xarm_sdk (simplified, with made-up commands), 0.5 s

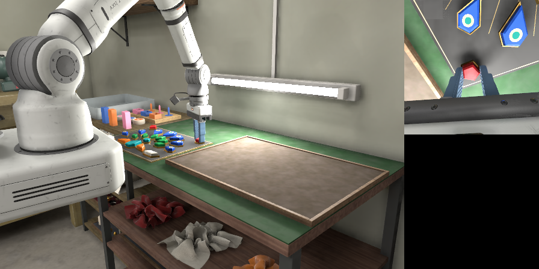R 562 229 25, 0 0 -100, 14 99 0, 28. Base. Camera -53 -733 355, 53 81 -27, 83 -55 -3
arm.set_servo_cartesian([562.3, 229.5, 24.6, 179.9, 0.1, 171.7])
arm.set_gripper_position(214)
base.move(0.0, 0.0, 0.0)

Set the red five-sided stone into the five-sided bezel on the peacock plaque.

arm.set_servo_cartesian([561.6, 229.2, 25.0, 179.9, 0.0, 171.7])
arm.set_gripper_position(291)
base.move(0.1, 0.0, 0.0)
